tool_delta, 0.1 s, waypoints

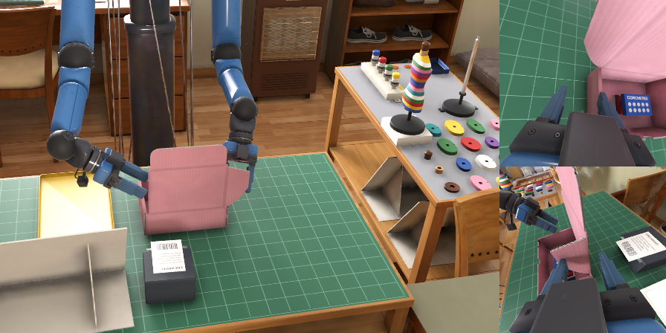R -213 1025 1372, 87 50 2, 2 0 -100, 60. L 30 1107 1493, -6 74 -67, -98 -17 -10, 60. Base. Camera 1190, 4 57 82, 100 -6 0

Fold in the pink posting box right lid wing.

R511501522496501503460 L494500507502498501500 B500500500
